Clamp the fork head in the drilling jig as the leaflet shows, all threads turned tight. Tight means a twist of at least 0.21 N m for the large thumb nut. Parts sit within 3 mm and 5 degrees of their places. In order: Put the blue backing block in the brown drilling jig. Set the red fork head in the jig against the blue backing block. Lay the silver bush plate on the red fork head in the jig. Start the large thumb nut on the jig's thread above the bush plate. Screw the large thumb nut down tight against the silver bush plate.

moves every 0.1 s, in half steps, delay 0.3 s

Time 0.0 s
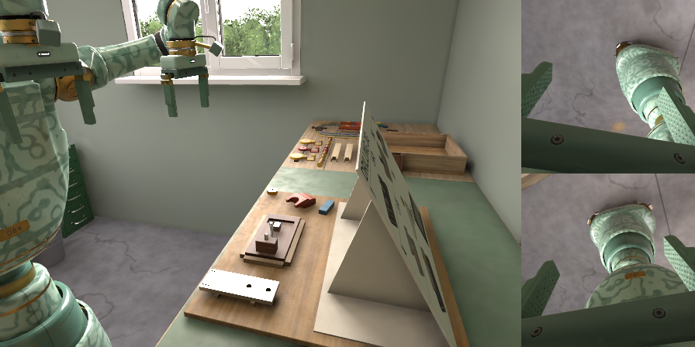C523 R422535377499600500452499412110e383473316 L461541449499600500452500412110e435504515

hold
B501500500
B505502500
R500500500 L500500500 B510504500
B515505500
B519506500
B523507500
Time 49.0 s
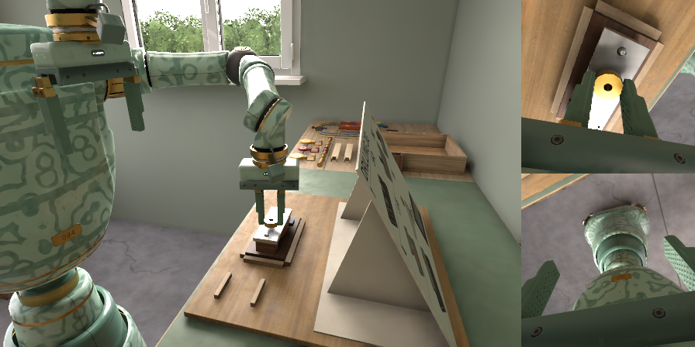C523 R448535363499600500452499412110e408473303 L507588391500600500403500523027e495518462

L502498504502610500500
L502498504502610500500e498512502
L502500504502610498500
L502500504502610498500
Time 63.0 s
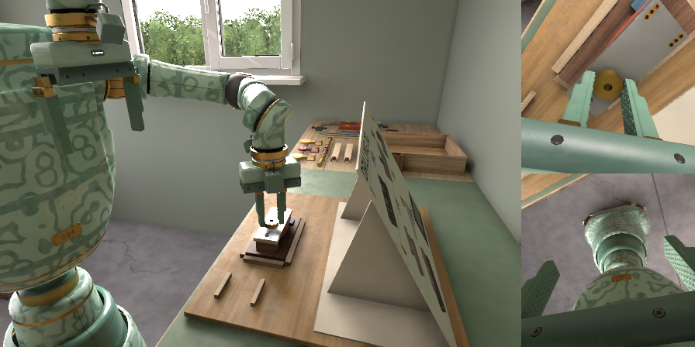C523 R448535363499600500452499412110e408473303 L507589391500600499599500510029e493533463

Le502494500
hold
L502500500500500500504
hold
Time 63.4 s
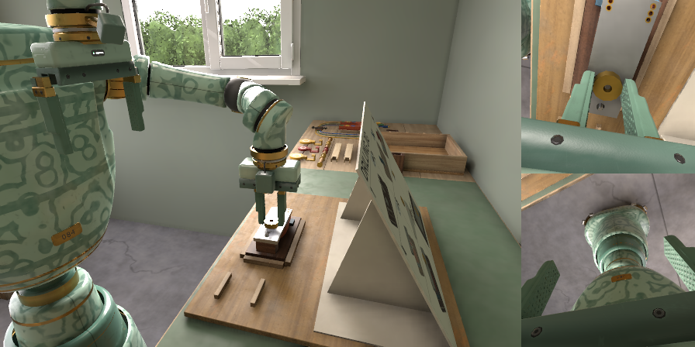C523 R448535363499600500452499412110e408473303 L507589391500600500596500471029e492535463

hold
L502500500500498498510
L502500500500498498508
hold
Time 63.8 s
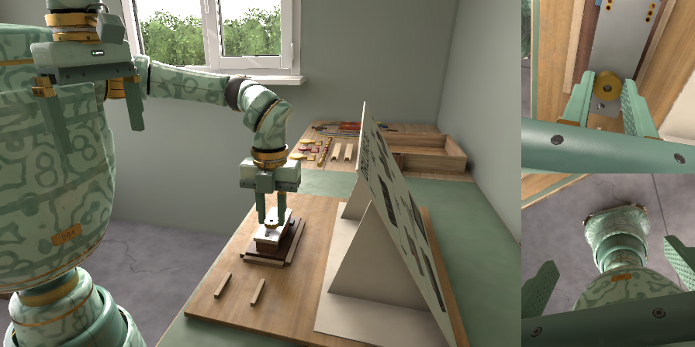C523 R448535363499600500452499412110e408473303 L508589391499600500596501471029e493534463

L496498500500500500500
L496498500500484500500
L498500500500456500500
L500500498498426500500
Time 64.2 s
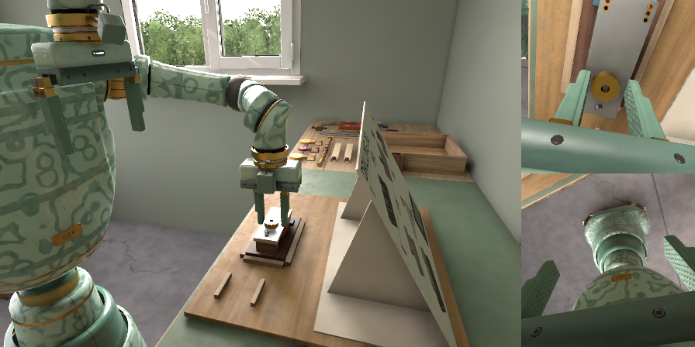C523 R448535363499600500452499412110e408473303 L508589391500600500596500472037e493534463

L500498498498406500500
L498498500498394500500
L498500500498390500500
L500500500498392500500
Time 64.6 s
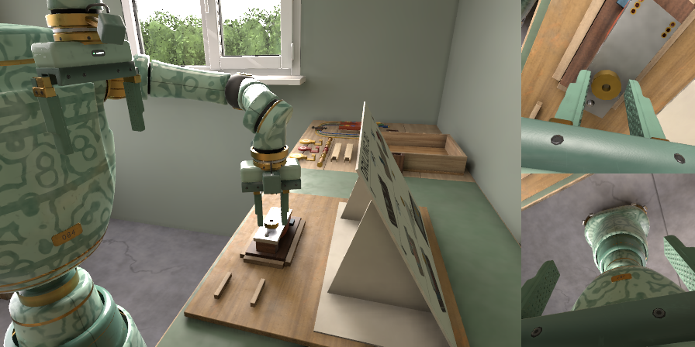C523 R448535363499600500452499412110e408473303 L508589391500600500599500512037e493533463

L500498500500390500500
L498498500500390500500
L498498500498390500500e504476496
L500500502498390500500
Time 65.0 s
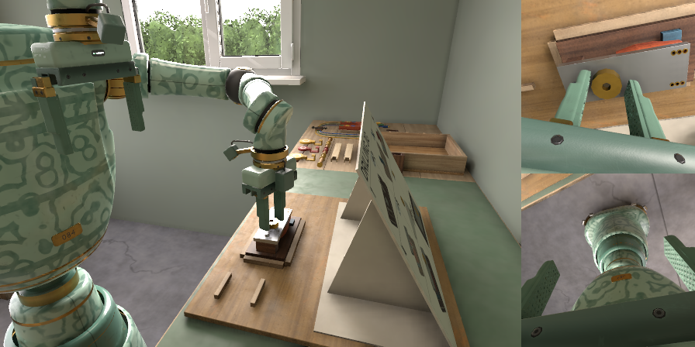C523 R448535363499600500452499412110e408473303 L508589391500600500558500581037e493529463

L500498500498392500500
L498498500500416500500
L498498500500460500500
hold
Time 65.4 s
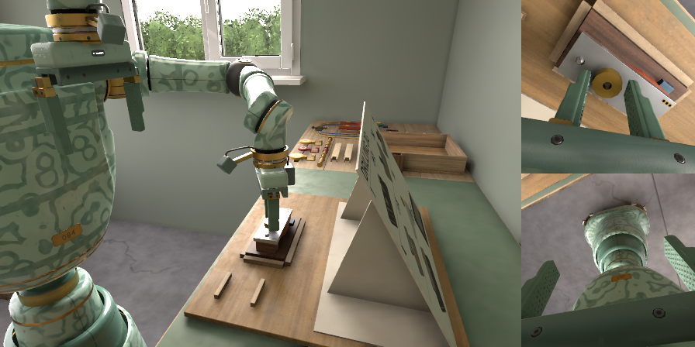C523 R448535363499600500452499412110e408473303 L508589391500600500479500598037e494524463

hold
L498500500500500500493
hold
L498500500500500500493
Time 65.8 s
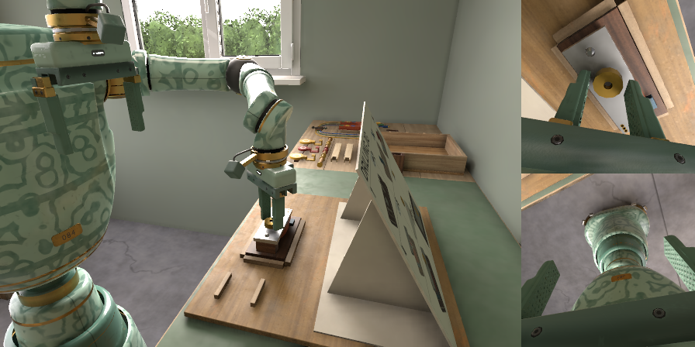C523 R448535363499600500452499412110e408473303 L508589391500600500452500588037e494523463

hold
L500498500500506500493
L500498500500534500504
L500498500502560500500
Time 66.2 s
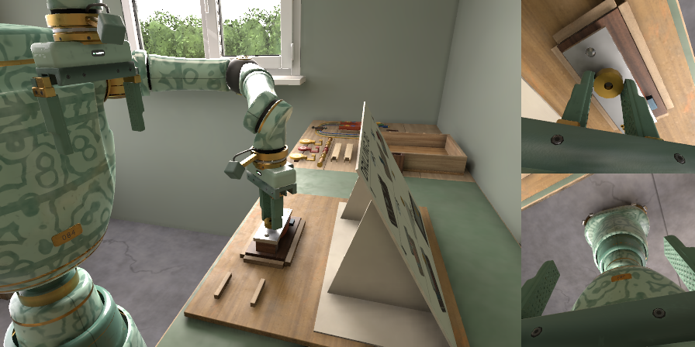C523 R448535363499600500452499412110e408473303 L508589391500600500452500588029e494523463

L500500500502544500500
L498500500500516500500
L498500500498502500504
hold
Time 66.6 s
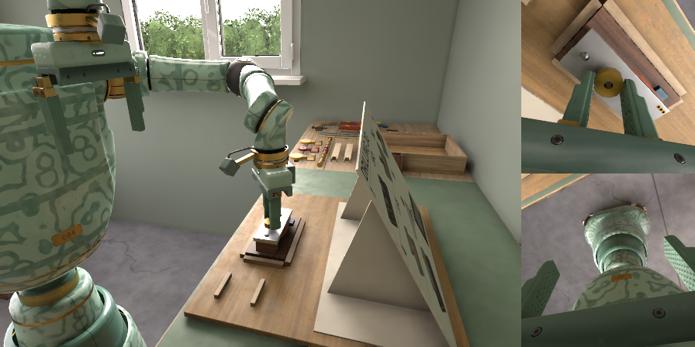C523 R448535363499600500452499412110e408473303 L508589391500600500478500598028e494524462

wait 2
L498500502500546500500
L498500502500592500500
L500500502502610500500
L500498502502606498504
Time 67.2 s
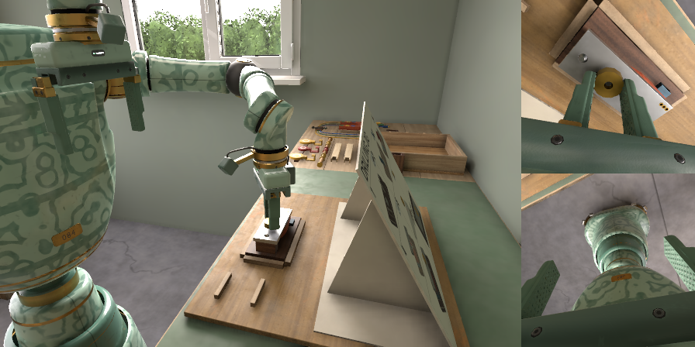C523 R448535363499600500452499412110e408473303 L508589391500600500480500598027e494524462

L500498502502568498500
hold
L502500504500504500504
hold
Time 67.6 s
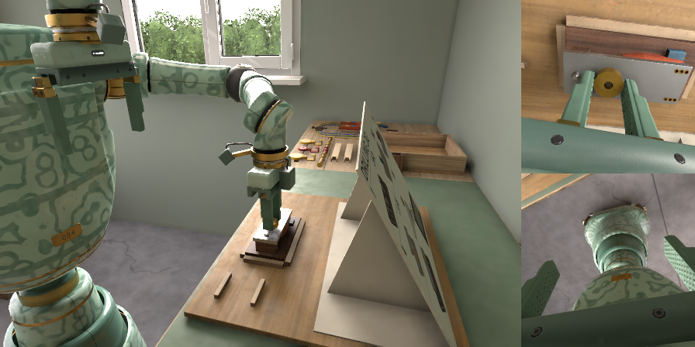C523 R448535363499600500452499412110e408473303 L508589390500600500550500586029e494528463

hold
L500500504500498500504
hold
hold
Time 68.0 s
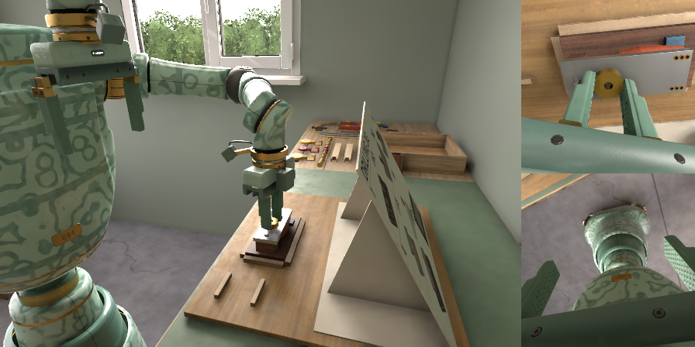C523 R448535363499600500452499412110e408473303 L508589390500600499560501580027e494529463

L500500504502498500517
hold
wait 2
L496484504
L492460512
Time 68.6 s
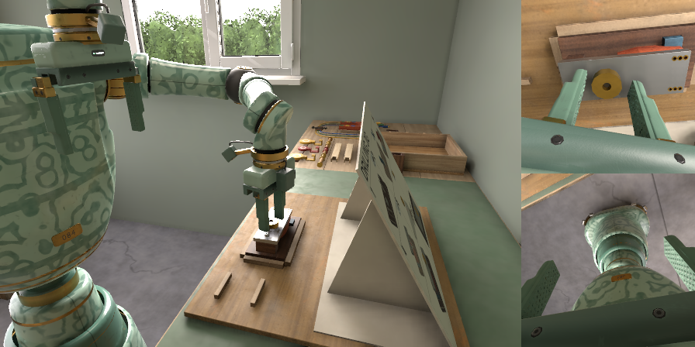C523 R448535363499600500452499412110e408473303 L508589391500600500560500580044e494529463

L485440527
L476432541
L470428551500498500518
L466428557
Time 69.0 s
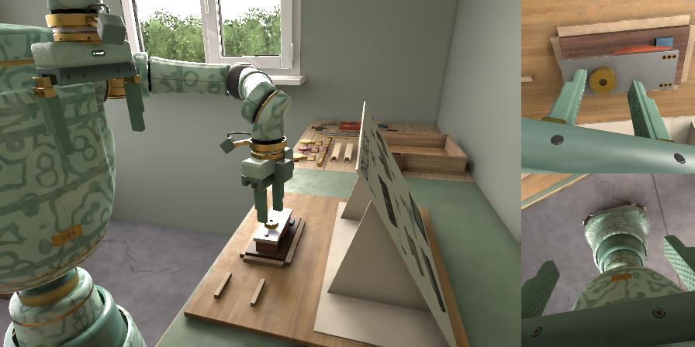C523 R449535363499600500452499412110e408473303 L507585392500600500560500580044e494526464

L468436553500500500524
L474452543
L483468529
L493486512
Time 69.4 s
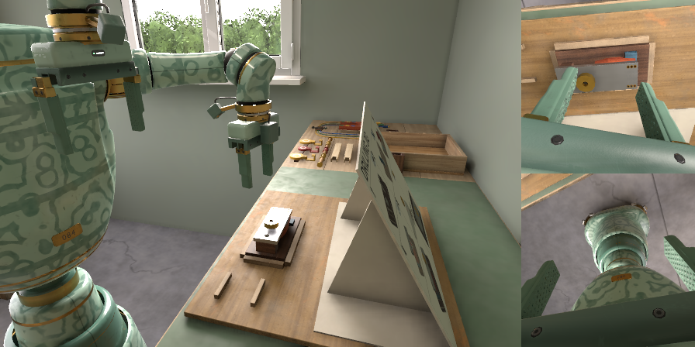C523 R448535363499600500452499412110e408473303 L501568404501600500559500581077e491518476

hold
hold
hold
hold
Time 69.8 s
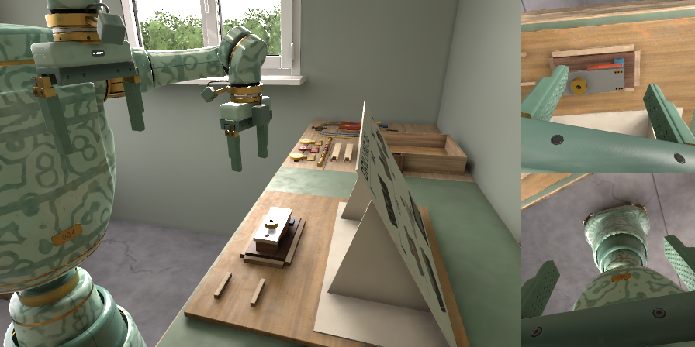C523 R448535363499600500452499412110e408473303 L498563409501600500559500581080e489514482

hold
hold
hold
hold
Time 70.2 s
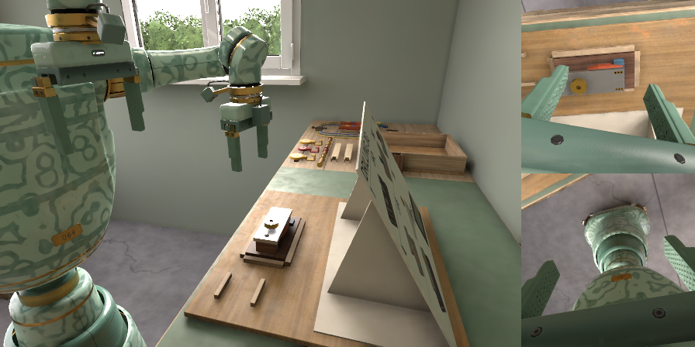C523 R448535363499600500452499412110e408473303 L498563409500600500559500581080e489514482

hold
hold
hold
hold
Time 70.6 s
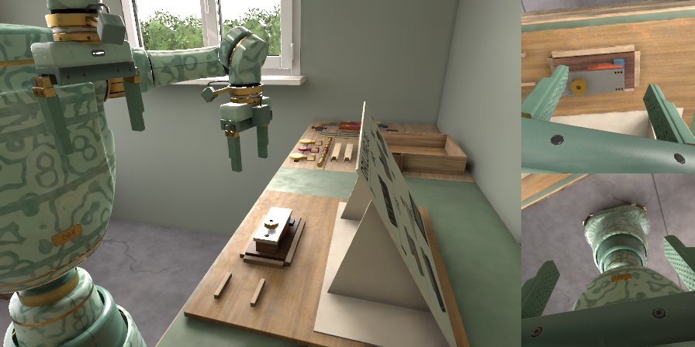C523 R448535363499600500452499412110e408473303 L498563409500600500559500581080e489514482

done
